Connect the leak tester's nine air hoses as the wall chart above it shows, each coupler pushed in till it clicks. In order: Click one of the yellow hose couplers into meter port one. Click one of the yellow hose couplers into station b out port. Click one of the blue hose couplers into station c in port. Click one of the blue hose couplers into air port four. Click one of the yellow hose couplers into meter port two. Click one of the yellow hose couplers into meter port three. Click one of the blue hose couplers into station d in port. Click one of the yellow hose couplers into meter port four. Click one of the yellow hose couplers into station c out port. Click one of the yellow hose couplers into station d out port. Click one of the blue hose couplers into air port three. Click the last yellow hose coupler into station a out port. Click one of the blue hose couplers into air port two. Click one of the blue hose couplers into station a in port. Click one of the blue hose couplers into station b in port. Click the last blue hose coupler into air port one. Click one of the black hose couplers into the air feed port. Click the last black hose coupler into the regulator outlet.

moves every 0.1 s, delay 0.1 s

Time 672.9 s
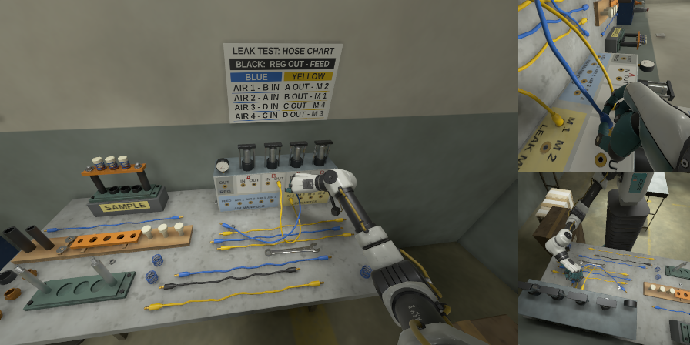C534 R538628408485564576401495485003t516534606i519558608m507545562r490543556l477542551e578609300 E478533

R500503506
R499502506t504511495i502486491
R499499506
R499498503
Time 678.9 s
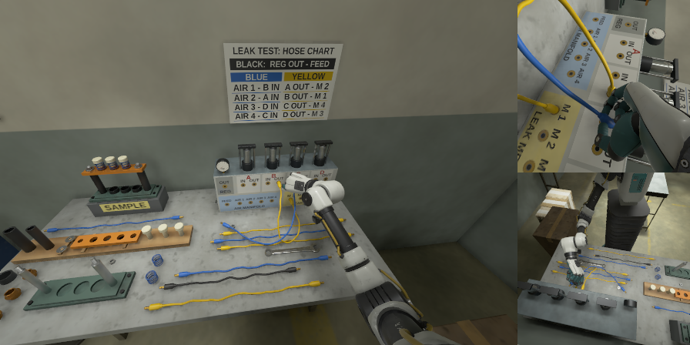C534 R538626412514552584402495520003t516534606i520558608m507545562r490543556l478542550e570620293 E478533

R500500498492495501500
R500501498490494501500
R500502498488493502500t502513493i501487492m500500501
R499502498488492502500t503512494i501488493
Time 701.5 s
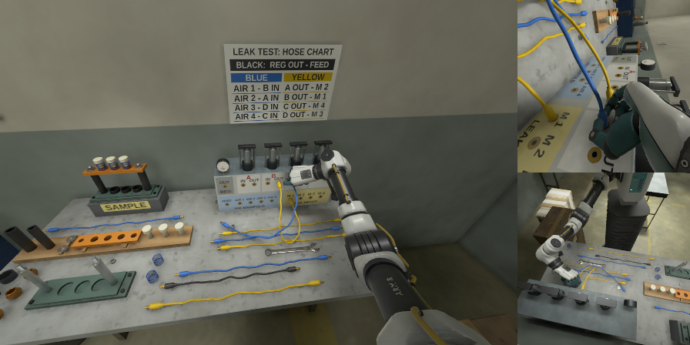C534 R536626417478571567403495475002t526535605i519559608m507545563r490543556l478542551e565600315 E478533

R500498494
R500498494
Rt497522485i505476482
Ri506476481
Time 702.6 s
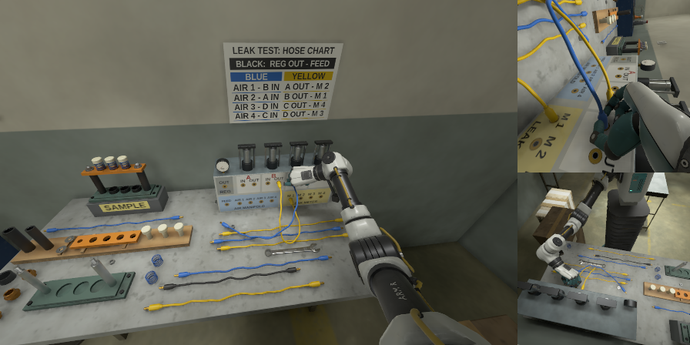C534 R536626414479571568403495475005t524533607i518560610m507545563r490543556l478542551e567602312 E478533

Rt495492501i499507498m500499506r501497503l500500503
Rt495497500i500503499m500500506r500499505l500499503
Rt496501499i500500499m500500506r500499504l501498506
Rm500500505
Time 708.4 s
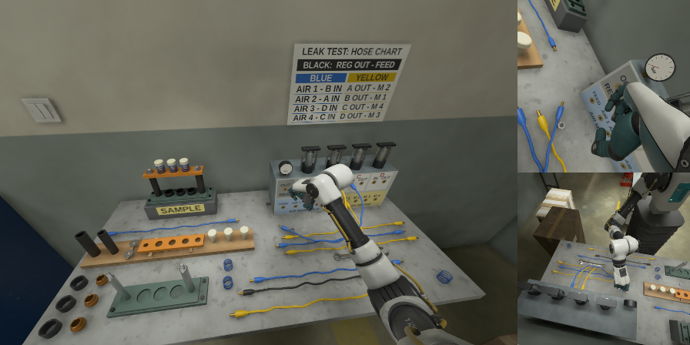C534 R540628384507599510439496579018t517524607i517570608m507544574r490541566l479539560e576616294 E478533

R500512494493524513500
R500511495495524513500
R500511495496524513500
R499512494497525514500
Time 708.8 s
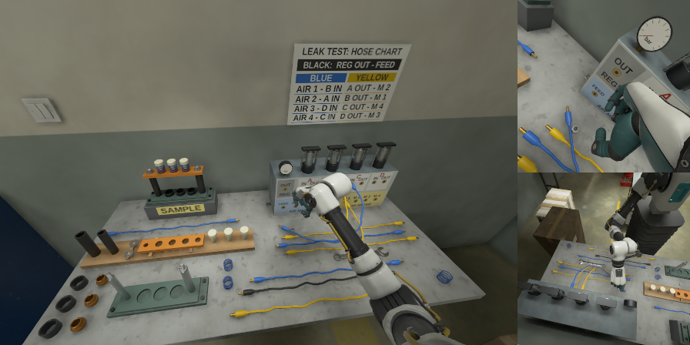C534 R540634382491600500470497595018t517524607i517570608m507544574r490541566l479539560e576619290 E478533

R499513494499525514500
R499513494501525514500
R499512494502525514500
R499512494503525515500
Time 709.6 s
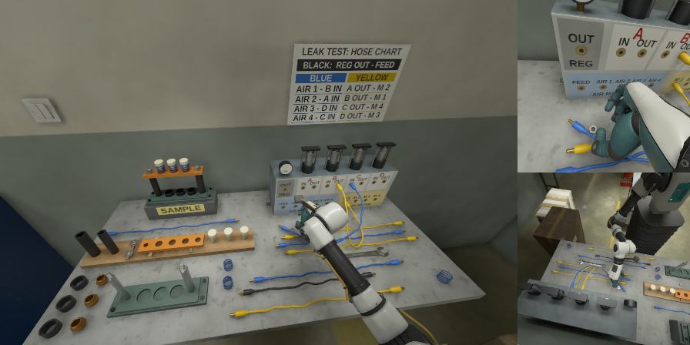C534 R538645379458588520539498592018t517524607i517570608m507544574r490541566l479539560e575628273 E478533

R499510496502509505500
R499505497501504502500
hold
hold
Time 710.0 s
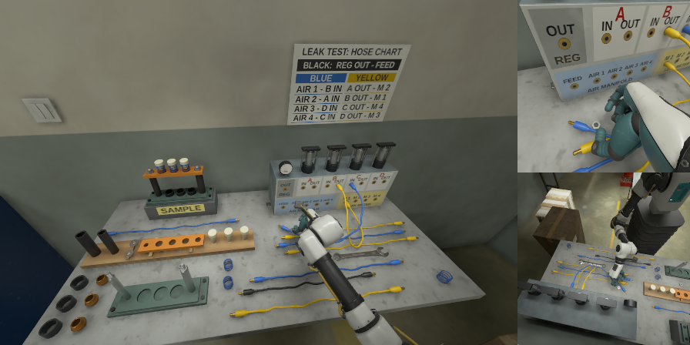C534 R538649377454584529553500585018t517524607i517570608m507544574r490541566l479539560e572631268 E478533

hold
hold
R499498500
R498498501
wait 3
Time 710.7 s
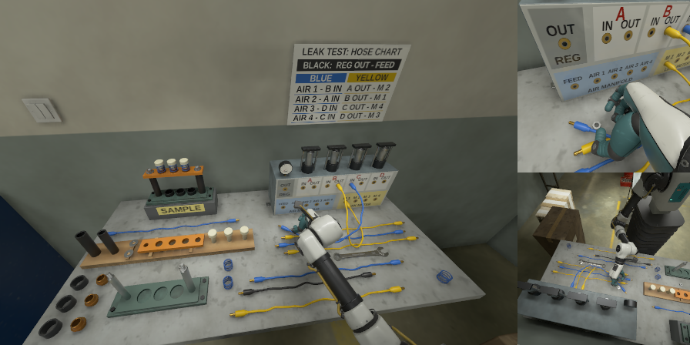C534 R538649378454584529553500585018t517524607i517570608m507544574r490541566l479539560e571631268 E478533

R496505502500501500500
R492512506
R486519510500502500500
R483523513500503500500
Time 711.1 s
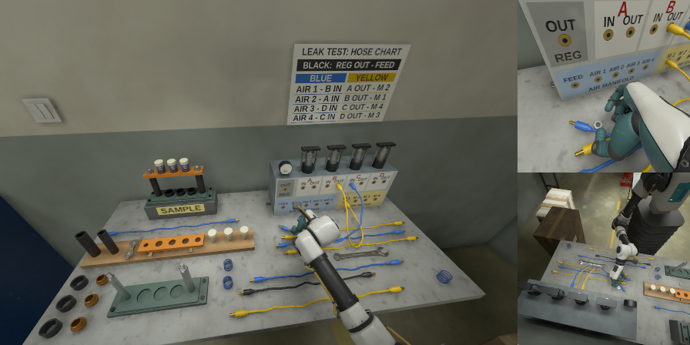C534 R536652379454584530554500584018t517524607i517570608m507544574r490541566l479539560e567633268 E478533

R484524511
R487522509
R493517505500501500500
R497512501
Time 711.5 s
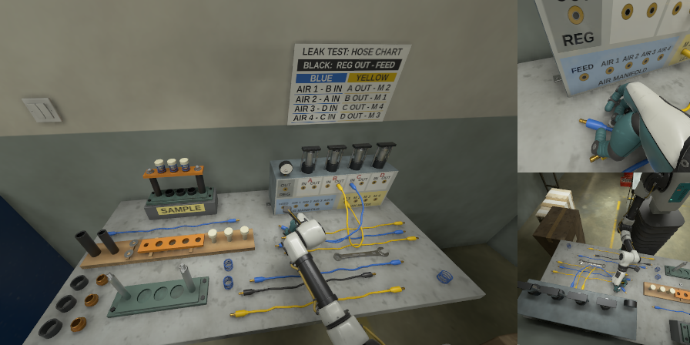C534 R531662384455584530556500583018t517524607i517570608m507544574r490541566l479539560e556635270 E478533

R499506499
R499503499
Rr500499501
hold
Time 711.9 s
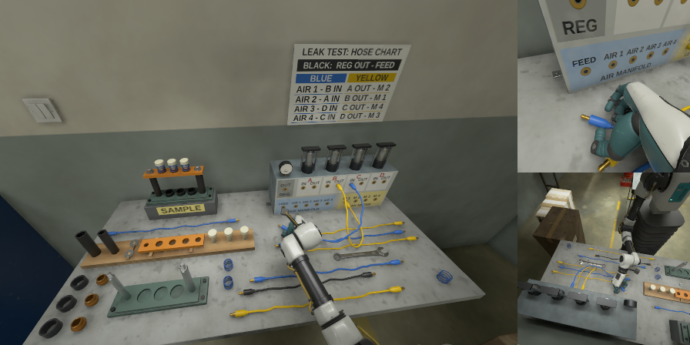C534 R530665385455584531557500582019t517524607i517570608m507544574r490541566l479539560e554636271 E478533

Rt500505500i500495500
hold
Rt500500499i500495500
Rt500497500i501495500
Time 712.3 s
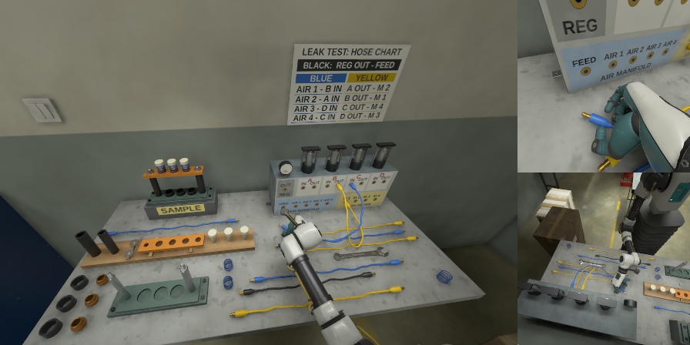C534 R530665385455584531557500582014t517527607i517567608m507544574r490540566l479539559e554636271 E478533

Ri501495500
Ri501495500
Ri501495500
Ri500495500
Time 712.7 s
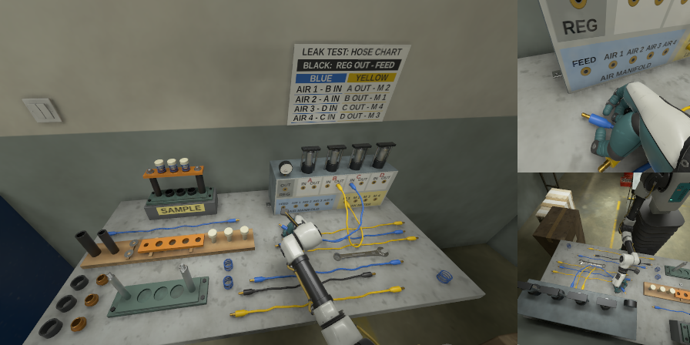C534 R530665385455584531557500582013t517524607i518561608m507544574r490540566l479539559e554636271 E478533

Ri500495500
Ri500495500
Ri501495500
Ri501495499
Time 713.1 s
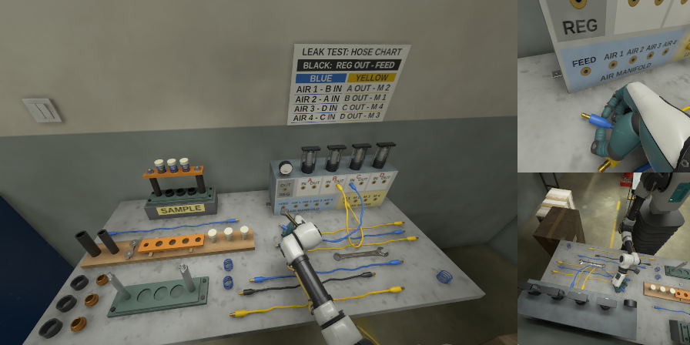C534 R530665385455584531557500582010t517524607i519555608m507544574r490540566l479539559e554636271 E478533

Rt500505498i501496497
Rt501517494i502487491m500500498r500501498l500500498
Rt503526488i505480483m500500497r500500497
Rt503527486i505476480m500500497r500500497l500500497
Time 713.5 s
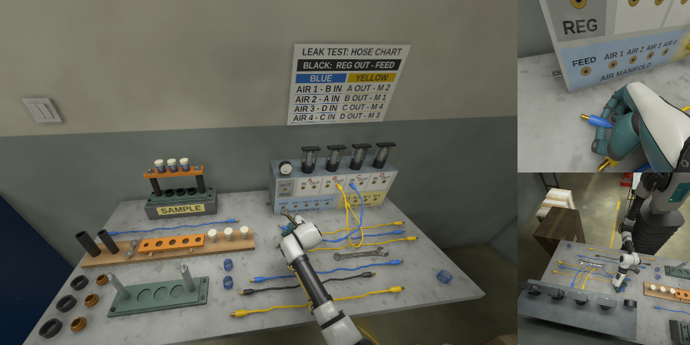C534 R530665385455584531557500582006t517527606i519552608m507544573r490540565l479539559e554636271 E478533

Rt503527484i506474478m500500497r500500497
Rt503527483i507473476m500500497r500500497l501501498
Rt503526482i507472475m500500497r500500497l501501498
R500502500
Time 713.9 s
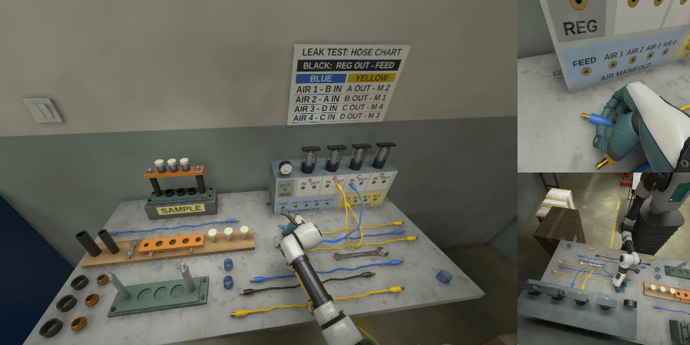C534 R530665385455584531557500582003t518531608i518555610m507544569r490540562l479540556e554636271 E478533

Ri508471474m500500497r500500497l500500498
hold
Rm500500497r500501497l500500498
R500501500
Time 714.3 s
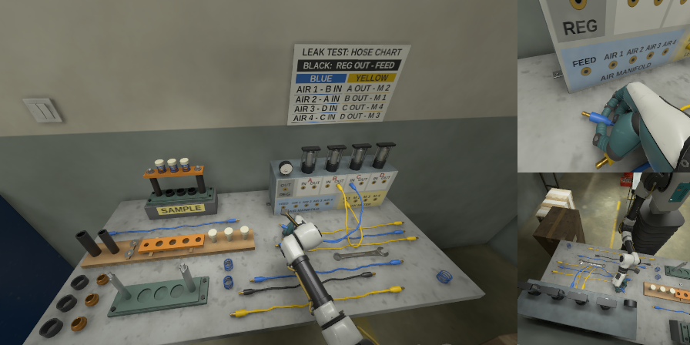C534 R530665385455584531557500582003t519533607i518556610m507544566r490540559l479540553e554636271 E478533

R500498500
R500493500m500501499r499501499l500501499
R501484500500501500500
R503472499501504500500t501521486i507472478m500501499r500501498l500501499
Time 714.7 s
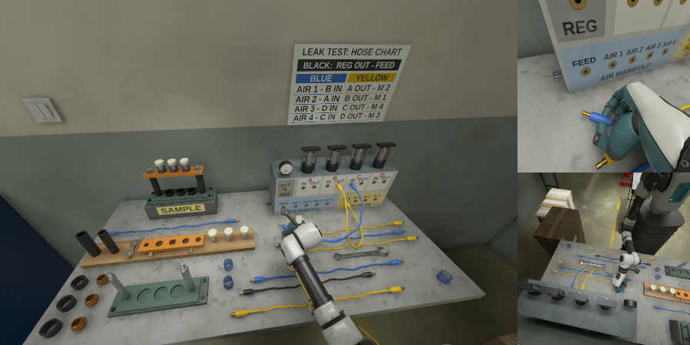C534 R530664384455584531557501582002t519533607i518557610m507544564r490541557l479541552e554636271 E478533

R509461498501509500500t501517489i506475482m500501498r500501498l500501498
R514453497500513500500t500512492i505478486m500501498r500501498
R518446498500517500500i505479486m500500499r500501499
R521444498500519500500t500515490i505477484
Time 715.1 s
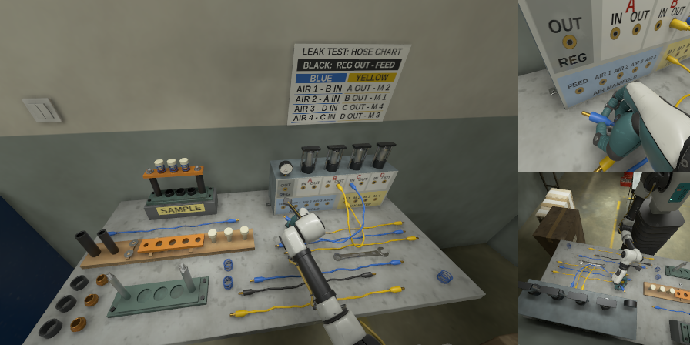C534 R534651384458583536566500576003t519533607i518556611m507546561r490543555l478542550e556635273 E478533

R527447498500520500500t501518488i506475481m500499501l500500501
R532455497499520500500t502521486i507473478r500500501
R541464496499520500500t502523484i507472476
R548471496500519500500t502525482i508470473
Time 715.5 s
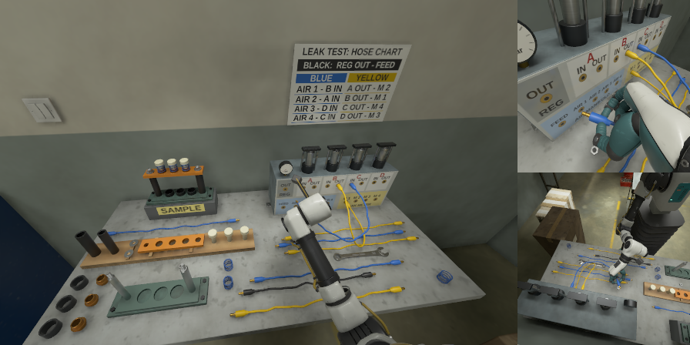C534 R545631384469583546583500555003t519533607i518556611m507545562r490543555l478542550e559631281 E478533

R552475496500519499500t502524483i507471475
R552477496500519499500t501519487i506474480m500501499r499501499l500500499
R545486498500517500500t500515490i505477484r499501498
R536498500500514500500t500512492i504480486r500501499
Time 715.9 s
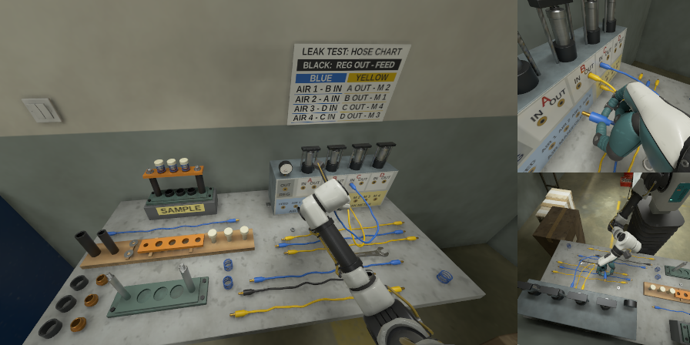C534 R565620383482583552595500531003t519533607i518556611m507545562r490543556l478542551e574623285 E478533

R521517504500508500500t500511493i504480487
R509532508500504499500m500499501r500500501l501500501
R500542510
R498546511
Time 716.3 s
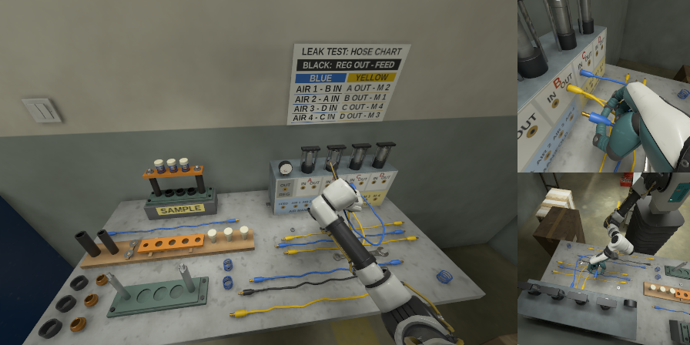C534 R576626385489583554598501518004t519532608i519556611m507546561r490544555l478542550e579620285 E478533

R500544512500500500500t501515491i505479485
R504542513t501517489i505476482
R510534514t501520487i506474480
R514527515t502522485i507473477
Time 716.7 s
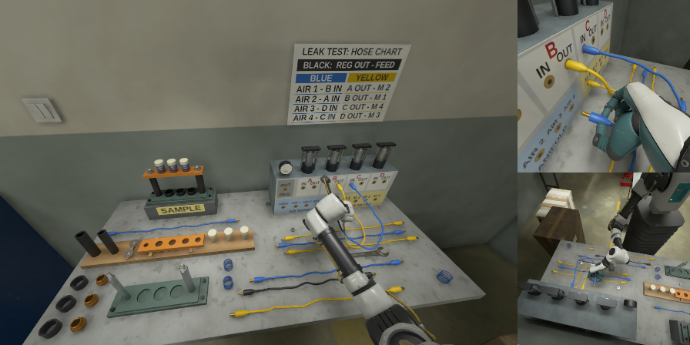C534 R577644390490584554598500518003t519532607i518556611m507545562r490544556l478542551e572625283 E478533

R512518515t502524483i507471475
R507512515t502525482i508470473
R503506511
R500502508t502525482
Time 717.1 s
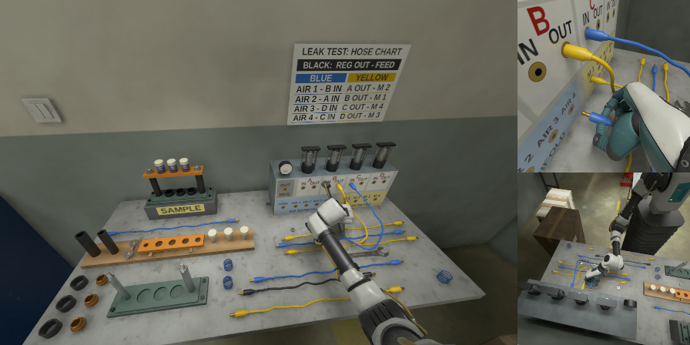C534 R581653397490584554598500518003t519533607i518556611m507545562r490544556l478542551e569625286 E478533

hold
hold
hold
R499499503
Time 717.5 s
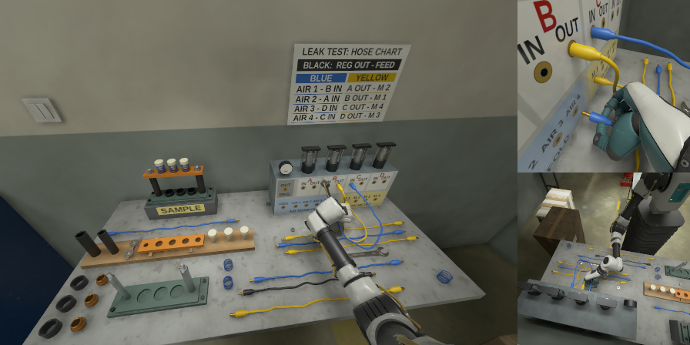C534 R582654399490583554598500518003t519533607i518556611m507545562r490544556l478542551e568624288 E478533

R497499507
R496499509
R497499509499500500500
R498498508497500500500t502521485i507472477
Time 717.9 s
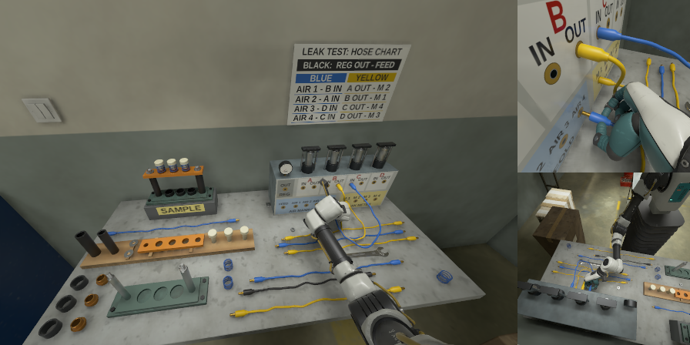C534 R581654401490584554598500518003t519533607i518556611m507545562r490544556l478542551e565624290 E478533

R499496507495500499500t501517488i506475481m500501499r500501499l500500499
R499496505t500513491i505478485m500501498r500501498
R499497503498499500500t501514491m500500499r500500499
Rt502517489i506476482m500500501r500499500
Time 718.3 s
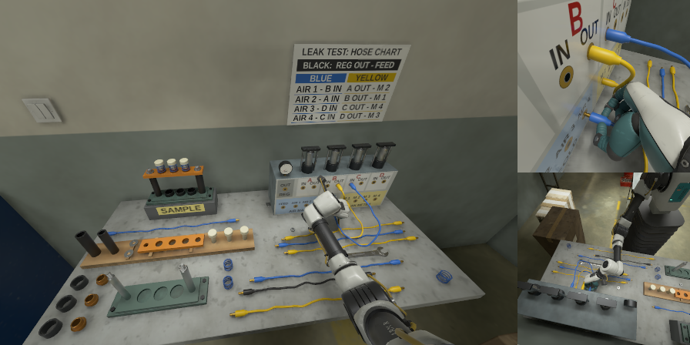C534 R581654404491586550598500518004t518533607i518556611m507546561r490544555l478542550e562622295 E478533

Rt502520487i507474479l501500501
Rt502522485i507472477m500500501r500500501
R498497503t503525482i508470473
R497496506
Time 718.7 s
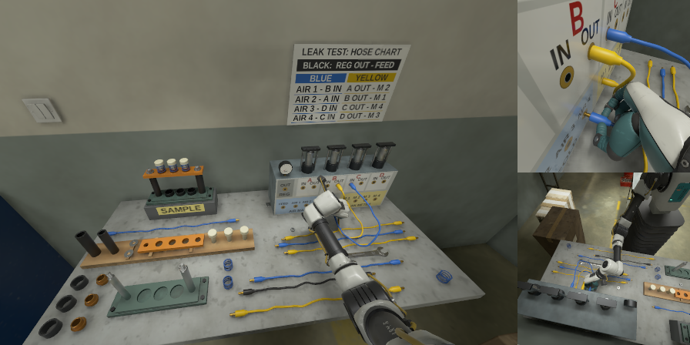C534 R581654403491587549598500518003t518533607i518556611m507546562r490543555l478542550e562622295 E478533

R496496509
R495496512
R494496513
R493496514
